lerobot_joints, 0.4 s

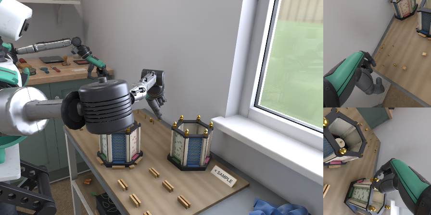R joints 116 49 -107 103 101 -41 -36, 560 -90 233, 39 -7 -92, 17 99 0, 0, tips 16 37 124, 17 60 125, 6 45 62, -10 43 56, -22 42 51. L joints 123 93 -107 104 103 -64 -21, 470 423 239, -1 1 -100, -87 49 1, 22, tips 17 -21 106, 17 -73 108, 6 -43 74, -10 -40 66, -21 -39 60. Torso joints 232. Base. Camera 119 -873 637, 46 80 -38, 87 -48 4
{"right_j1.pos": 116.0, "right_j2.pos": 48.7, "right_j3.pos": -107.2, "right_j4.pos": 103.1, "right_j5.pos": 101.2, "right_j6.pos": -41.3, "right_j7.pos": -36.2, "right_grip.pos": 0, "right_thumb_x.pos": 15.8, "right_thumb_y.pos": 37.4, "right_thumb_z.pos": 124.2, "right_index_x.pos": 16.8, "right_index_y.pos": 60.0, "right_index_z.pos": 125.4, "right_middle_x.pos": 6.4, "right_middle_y.pos": 45.2, "right_middle_z.pos": 62.4, "right_ring_x.pos": -9.8, "right_ring_y.pos": 43.0, "right_ring_z.pos": 56.0, "right_little_x.pos": -21.9, "right_little_y.pos": 42.3, "right_little_z.pos": 50.7, "left_j1.pos": 123.2, "left_j2.pos": 93.5, "left_j3.pos": -106.7, "left_j4.pos": 103.6, "left_j5.pos": 102.5, "left_j6.pos": -64.3, "left_j7.pos": -20.7, "left_grip.pos": 23, "left_thumb_x.pos": 16.5, "left_thumb_y.pos": -20.9, "left_thumb_z.pos": 106.0, "left_index_x.pos": 16.5, "left_index_y.pos": -72.6, "left_index_z.pos": 107.8, "left_middle_x.pos": 6.1, "left_middle_y.pos": -43.4, "left_middle_z.pos": 74.0, "left_ring_x.pos": -9.8, "left_ring_y.pos": -40.4, "left_ring_z.pos": 65.7, "left_little_x.pos": -21.2, "left_little_y.pos": -38.6, "left_little_z.pos": 59.7, "t1.pos": 232.1, "forward.pos": 0.0, "left.pos": 0.0, "turn_left.pos": 0.0}

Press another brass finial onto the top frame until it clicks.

{"right_j1.pos": 120.0, "right_j2.pos": 41.1, "right_j3.pos": -111.9, "right_j4.pos": 111.1, "right_j5.pos": 88.6, "right_j6.pos": -36.2, "right_j7.pos": -14.1, "right_grip.pos": 0, "right_thumb_x.pos": 17.6, "right_thumb_y.pos": 52.3, "right_thumb_z.pos": 119.0, "right_index_x.pos": 17.9, "right_index_y.pos": 46.3, "right_index_z.pos": 120.7, "right_middle_x.pos": 6.4, "right_middle_y.pos": 45.3, "right_middle_z.pos": 62.3, "right_ring_x.pos": -10.0, "right_ring_y.pos": 42.9, "right_ring_z.pos": 56.0, "right_little_x.pos": -21.6, "right_little_y.pos": 42.3, "right_little_z.pos": 50.6, "left_j1.pos": 123.2, "left_j2.pos": 93.4, "left_j3.pos": -106.7, "left_j4.pos": 103.7, "left_j5.pos": 102.5, "left_j6.pos": -64.2, "left_j7.pos": -20.6, "left_grip.pos": 23, "left_thumb_x.pos": 16.5, "left_thumb_y.pos": -20.8, "left_thumb_z.pos": 106.0, "left_index_x.pos": 17.3, "left_index_y.pos": -71.9, "left_index_z.pos": 107.9, "left_middle_x.pos": 6.1, "left_middle_y.pos": -43.5, "left_middle_z.pos": 73.8, "left_ring_x.pos": -9.9, "left_ring_y.pos": -40.3, "left_ring_z.pos": 65.5, "left_little_x.pos": -20.7, "left_little_y.pos": -38.4, "left_little_z.pos": 59.8, "t1.pos": 232.5, "forward.pos": -0.1, "left.pos": 0.1, "turn_left.pos": 0.0}
